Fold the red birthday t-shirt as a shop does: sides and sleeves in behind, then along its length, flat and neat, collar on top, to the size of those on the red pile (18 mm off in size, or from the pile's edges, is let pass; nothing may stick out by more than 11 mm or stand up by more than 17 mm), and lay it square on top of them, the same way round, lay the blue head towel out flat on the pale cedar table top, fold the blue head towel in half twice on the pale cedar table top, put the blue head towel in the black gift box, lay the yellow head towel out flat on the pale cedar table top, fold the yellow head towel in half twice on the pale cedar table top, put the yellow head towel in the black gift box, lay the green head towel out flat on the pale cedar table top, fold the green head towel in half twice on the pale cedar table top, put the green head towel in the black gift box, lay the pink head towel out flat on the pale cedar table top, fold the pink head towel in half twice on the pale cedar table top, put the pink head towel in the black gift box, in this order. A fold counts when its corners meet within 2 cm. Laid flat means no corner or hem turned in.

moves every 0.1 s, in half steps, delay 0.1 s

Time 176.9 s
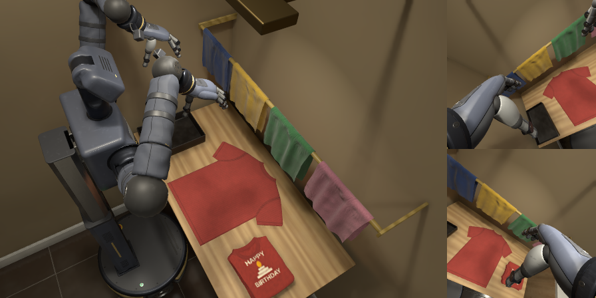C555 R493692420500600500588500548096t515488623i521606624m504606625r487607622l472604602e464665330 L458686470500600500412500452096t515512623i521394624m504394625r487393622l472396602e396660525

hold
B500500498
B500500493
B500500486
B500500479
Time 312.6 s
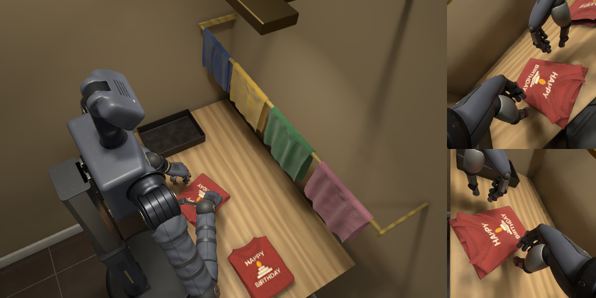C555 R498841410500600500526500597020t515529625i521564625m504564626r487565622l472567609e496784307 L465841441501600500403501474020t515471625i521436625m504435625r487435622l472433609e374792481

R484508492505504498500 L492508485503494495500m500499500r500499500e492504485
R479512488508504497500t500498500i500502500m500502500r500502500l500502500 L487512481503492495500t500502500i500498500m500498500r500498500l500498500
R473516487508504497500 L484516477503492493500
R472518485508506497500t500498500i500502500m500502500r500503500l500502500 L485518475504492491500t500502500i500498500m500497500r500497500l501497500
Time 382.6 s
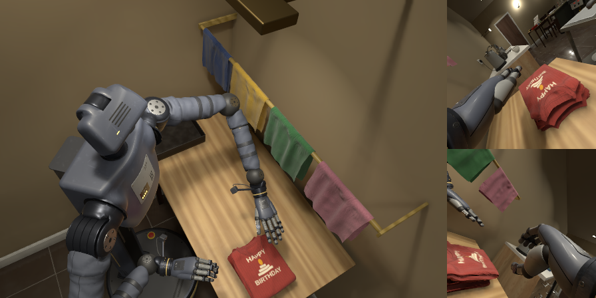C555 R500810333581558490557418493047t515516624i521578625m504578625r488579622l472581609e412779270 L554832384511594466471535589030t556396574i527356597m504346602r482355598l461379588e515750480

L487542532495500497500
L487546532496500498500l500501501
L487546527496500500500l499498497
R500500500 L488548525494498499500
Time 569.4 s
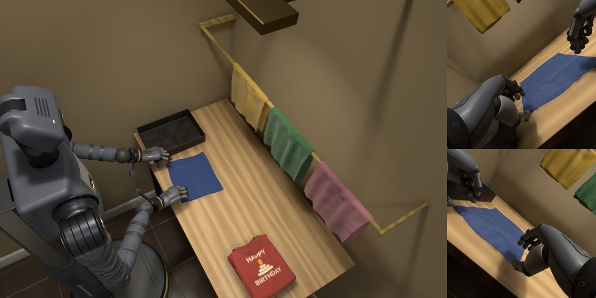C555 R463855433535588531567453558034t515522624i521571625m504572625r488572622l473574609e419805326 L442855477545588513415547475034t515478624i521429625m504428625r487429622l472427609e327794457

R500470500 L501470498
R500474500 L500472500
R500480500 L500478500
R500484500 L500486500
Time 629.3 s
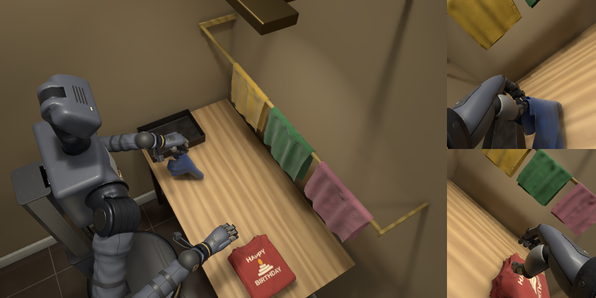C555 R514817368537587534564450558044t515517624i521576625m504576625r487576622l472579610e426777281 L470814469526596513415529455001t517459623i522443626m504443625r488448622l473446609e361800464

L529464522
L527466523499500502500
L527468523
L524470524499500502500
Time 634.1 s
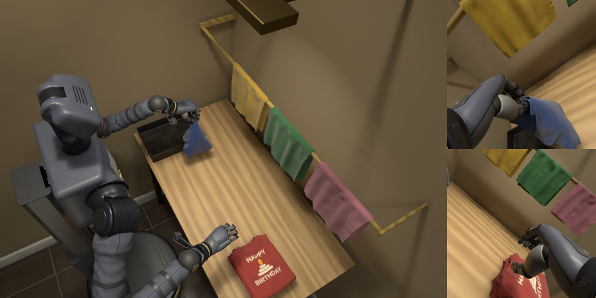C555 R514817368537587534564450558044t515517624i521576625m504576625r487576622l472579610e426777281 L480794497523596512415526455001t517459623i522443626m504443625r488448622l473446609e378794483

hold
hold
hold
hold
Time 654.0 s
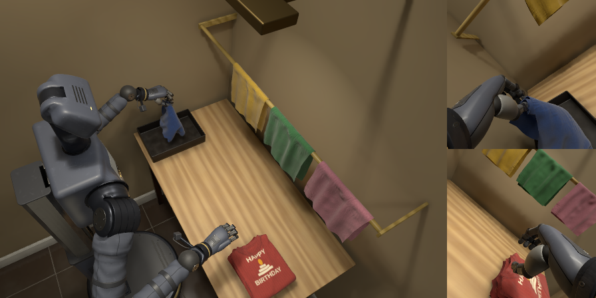C555 R514817368537587534564450558044t515517624i521576625m504576625r487576622l472579610e426777281 L448804532537591520419542458001t517458623i522442626m504443625r488448622l473446609e353797466

L526454481502500496500
L532456475502500496500
L534458470502500496500
L536462466
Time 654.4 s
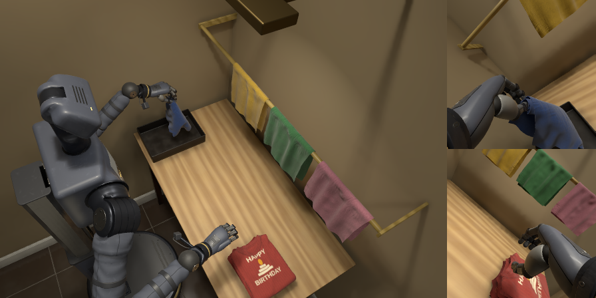C555 R514817368537587534564450558044t515517624i521576625m504576625r487576622l472579610e426777281 L455793527539590521421545458001t517458623i522442626m504443625r488448622l473446609e361799467

L535468463501500498500
L532474460502500496500
L528482458
L524492458501504498500
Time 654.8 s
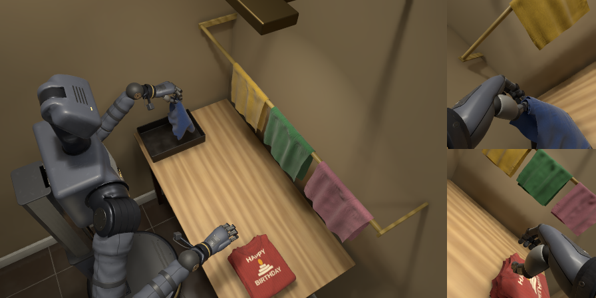C555 R514817368537587534564450558044t515517624i521576625m504576625r487576622l472579610e426777281 L461787520541589522422546459001t517458623i522442626m504443625r488448622l473446609e366800466

L525498456500510500500
L526500455499512502500
L526500453499512502500
L525502450499512502500e519506487
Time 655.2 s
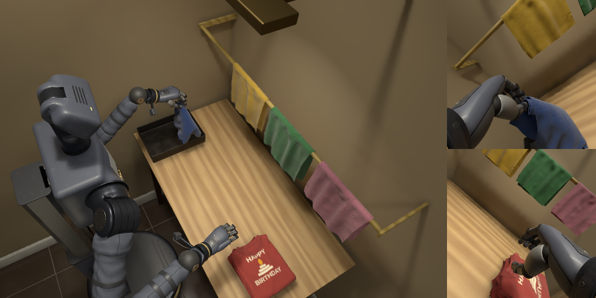C555 R514817368537587534564450558044t515517624i521576625m504576625r487576622l472579610e426777281 L467786511542589520419546463001t517458623i522442626m504443625r488448622l473446609e369802464

L526502448497512501500e520506485
L527500446497512501500
L526500448499512502500
L527502451499512502500
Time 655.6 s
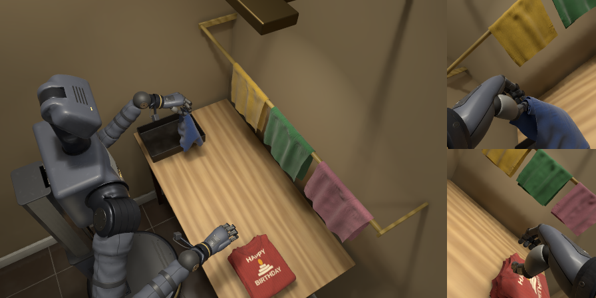C555 R514817368537587534564450558044t515517624i521576625m504576625r487576622l472579610e426777281 L473787498542589515416545470001t517458623i522443626m504443625r488448622l473446609e374803461

L526502453499512502500
L523502456498512504500
L522502457498514504500
L521504459498518504500
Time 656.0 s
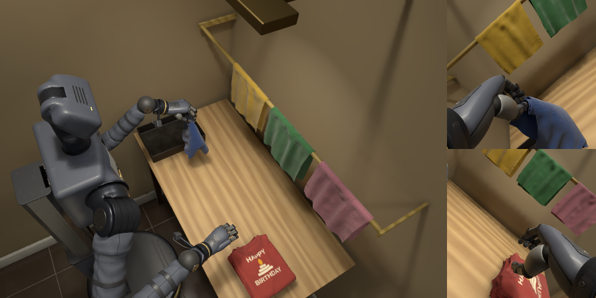C555 R514817368537587534564450558044t515517624i521576625m504576625r487576622l472579610e426777281 L478787489542590511413543477000t517458623i522443626m504443625r488448622l473446609e377803461

L518506462500524504500
L513506462500526504500
L510506460499526506500
L508508460499528506500
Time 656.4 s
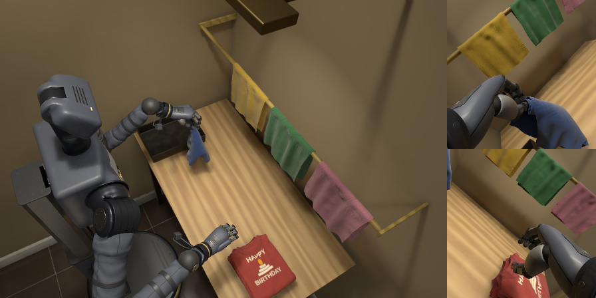C555 R514817368537587534564450558044t515517624i521576625m504576625r487576622l472579610e426777281 L482789479539592504408540493000t517458623i522443626m504443625r488448622l473446609e380802465

L506508459499528506500e510494516
L503510461501528507500
L502508463500526504500
L500508467499526506500
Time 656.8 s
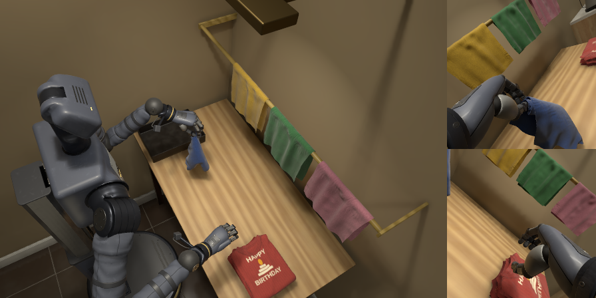C555 R514817368537587534564450558044t515517624i521576625m504576625r487576622l472579610e426777281 L483790472535594497407535510000t517458623i522443626m504443625r488448622l473446609e381801468

L498510471499528506500
L496510476502528505500
L497510479502526505500
L496508480502526505500
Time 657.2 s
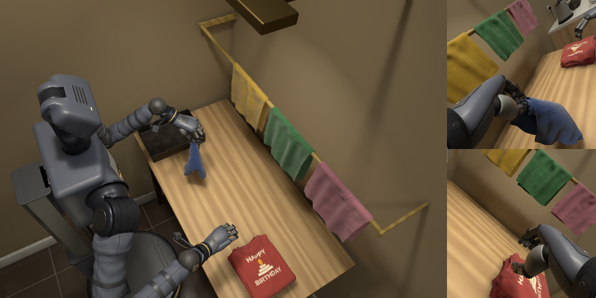C555 R514817368537587534564450558044t515517624i521576625m504576625r487576622l472579610e426777281 L482793464529595491410531531000t517458623i522443626m504443625r488448622l473446609e383799474

L494508480503528504500
L494510480503528504500
L494510480503528504500
L493508481503526504500e514494509
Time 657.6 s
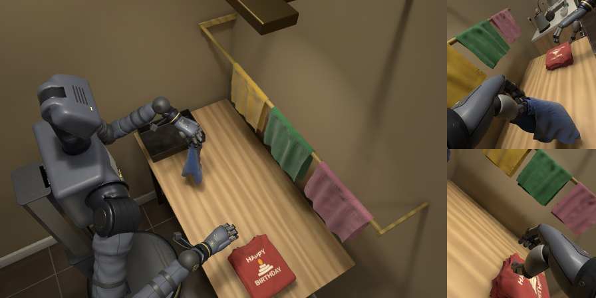C555 R514817368537587534564450558044t515517624i521576625m504576625r487576622l472579610e426777281 L481795460525596488416528547000t517458623i522443626m504443625r488448622l473446609e384797477

L493508481503526504500
L493510481503528504500
L492510483503528504500
L492510485503526504500
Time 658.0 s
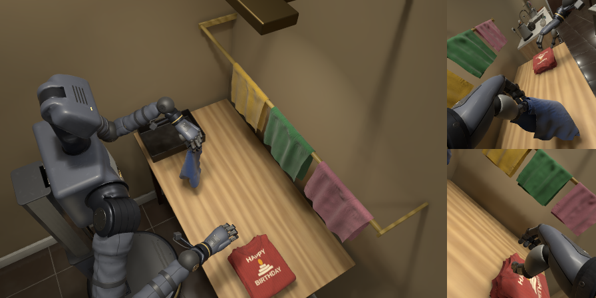C555 R514817368537587534564450558044t515517624i521576625m504576625r487576622l472579610e426777281 L480797456519597485428524565000t517458623i522443626m504443625r488448622l473446609e388795481

L489510486503526504500
L488512488502528505500
L488510488503528504500
L490510489503524504500
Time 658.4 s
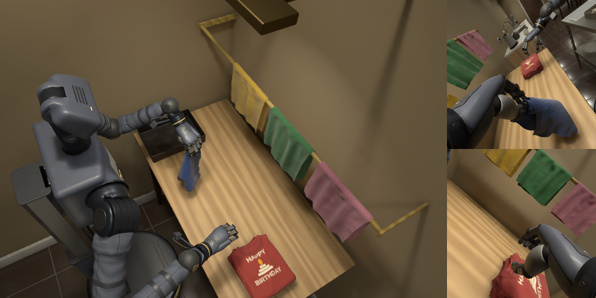C555 R514817368537587534564450558044t515517624i521576625m504576625r487576622l472579610e426777281 L477799453513598484442520579000t517458623i522443626m504443625r488448622l473446609e390793483

L491508491503518504500
L492506494501514503500
L494502495501510503500
L496500498
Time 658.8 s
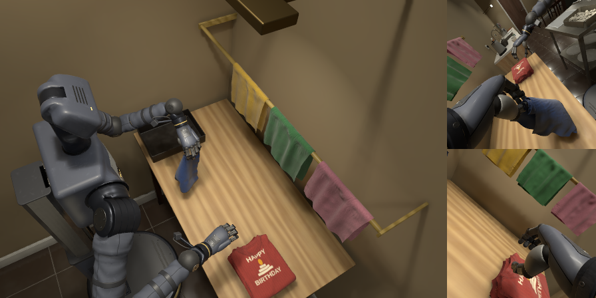C555 R514817368537587534564450558044t515517624i521576625m504576625r487576622l472579610e426777281 L475801451509598484453518586000t517458623i522443626m504443625r488448622l473446609e392792484

L500500500500502500500
hold
L500500500
hold
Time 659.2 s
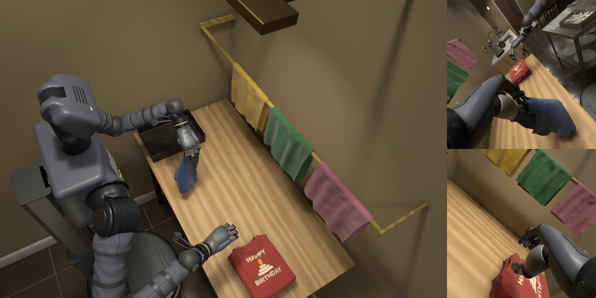C555 R514817368537587534564450558044t515517624i521576625m504576625r487576622l472579610e426777281 L475801451508598484454518587000t517458623i522443626m504443625r488448622l473446609e392792484

hold
hold
hold
hold
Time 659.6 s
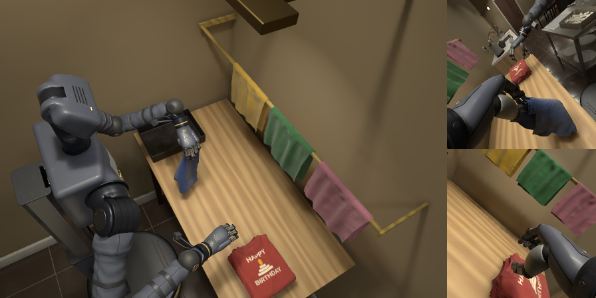C555 R514817368537587534564450558044t515517624i521576625m504576625r487576622l472579610e426777281 L475801451508598484454518587000t517458623i522443626m504443625r488448622l473446609e392792484

hold
hold
hold
hold
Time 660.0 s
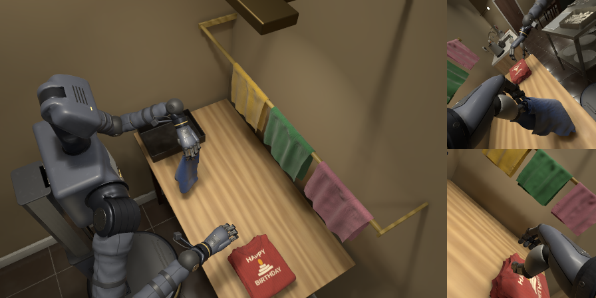C555 R514817368537587534564450558044t515517624i521576625m504576625r487576622l472579610e426777281 L475801451508598484454518587000t517458623i522443626m504443625r488448622l473446609e392792484

hold
hold
hold
hold
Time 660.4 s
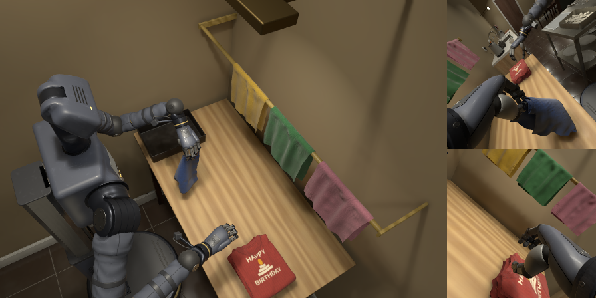C555 R514817368537587534564450558044t515517624i521576625m504576625r487576622l472579610e426777281 L475801451508598484454518587000t517458623i522443626m504443625r488448622l473446609e392792484

hold
hold
hold
hold
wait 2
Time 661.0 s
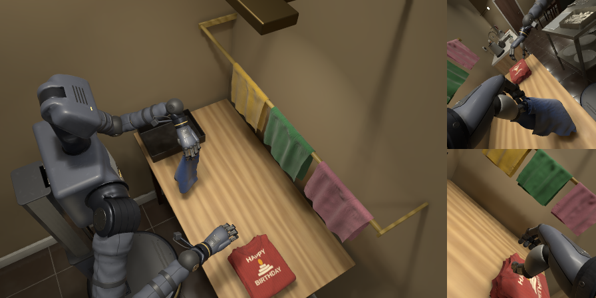C555 R514817368537587534564450558044t515517624i521576625m504576625r487576622l472579610e426777281 L475801451508598484454518587000t517458623i522443626m504443625r488448622l473446609e392792484

hold
L496504505
L492508512502500501500
L487514518
L485518522502500501500
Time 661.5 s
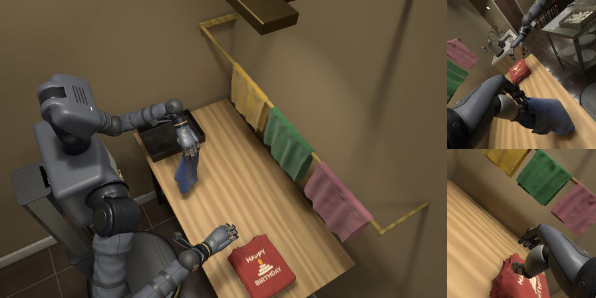C555 R514817368537587534564450558044t515517624i521576625m504576625r487576622l472579610e426777281 L474802452508599485454517587000t517458623i522443626m504443625r488448622l473446609e391792485

L486524520504500502500
L486528516504500502500
L489532508504500502500e484506492
L495532502504500502500
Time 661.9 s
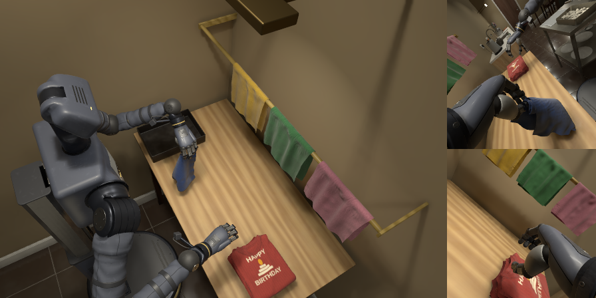C555 R514817368537587534564450558044t515517624i521576625m504576625r487576622l472579610e426777281 L471807456507599487454515587000t517458623i522443626m504443625r488448622l473446609e387792486

L501532489504500502500
L507532479505500503500
L511530472505500503500
L512524470505500503500
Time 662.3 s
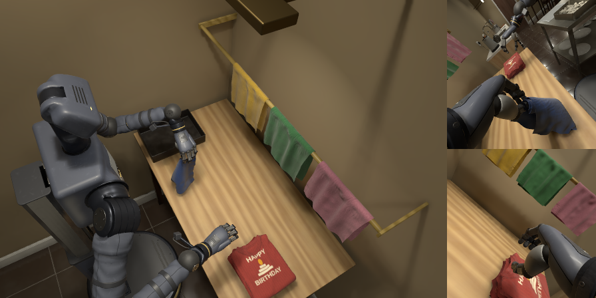C555 R514817368537587534564450558044t515517624i521576625m504576625r487576622l472579610e426777281 L471814454506599490453512588000t517458623i522443626m504443625r488448622l473446609e386794483

L514520471504500502500
L514516469504500502500
L515512467505500503500
L516512466505500503500
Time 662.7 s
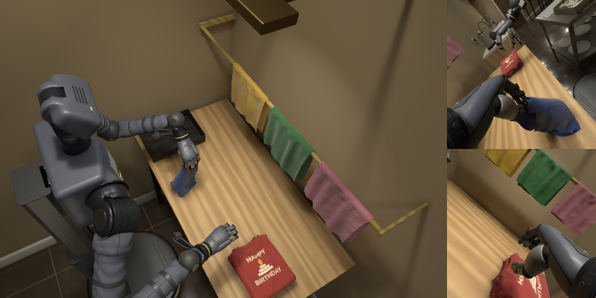C555 R514817368537587534564450558044t515517624i521576625m504576625r487576622l472579610e426777281 L474819447503600493453507588000t517458623i522443626m504443625r488448622l473446609e390795479

L518510462505500503500
L518510462505500503500
L519512465505500503500
L518514466505500503500
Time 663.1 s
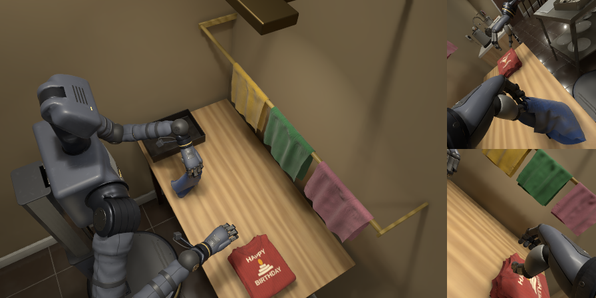C555 R514817368537587534564450558044t515517624i521576625m504576625r487576622l472579610e426777281 L478822440501600498453503588000t517458623i522443626m504443625r488448622l473446609e396796475

L518514466
L516516466504500502500
L515518467504500502500
L516518470504500502500
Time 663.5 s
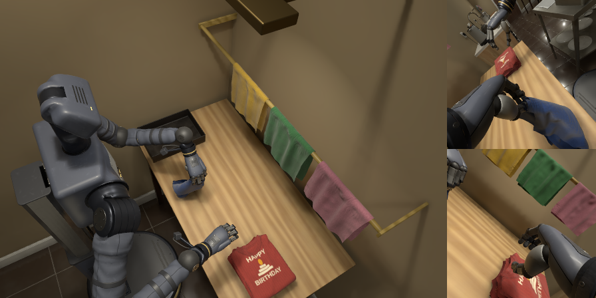C555 R514817368537587534564450558044t515517624i521576625m504576625r487576622l472579610e426777281 L482825433499600501453499588000t517458623i522443626m504443625r488448622l473446609e400797471

L516518470504500502500e520494500
L516520470504500500500e523488513
L515522472e523488513
L514522471502500501500e521494497
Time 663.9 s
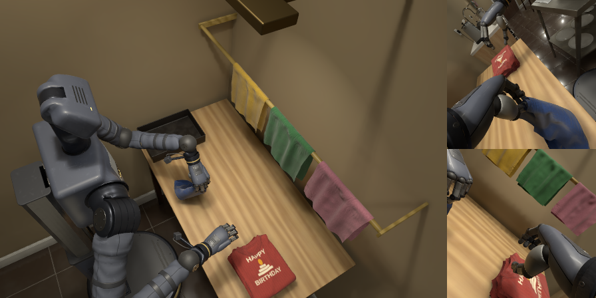C555 R514817368537587534564450558044t515517624i521576625m504576625r487576622l472579610e426777281 L485829426498600504453496588000t517458623i522443626m504443625r488448622l473446609e405795472

L514522471504500502500
L514522469504500502500
L514522469
L515524472502500501500
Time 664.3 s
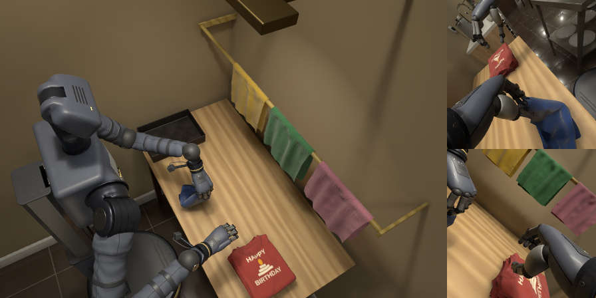C555 R514817368537587534564450558044t515517624i521576625m504576625r487576622l472579610e426777281 L488834420497600506453493588000t517458623i522443626m504443625r488448622l473446609e409795468

L515524472504500502500
L515524472504500502500
L514524474
L513524473503500499500
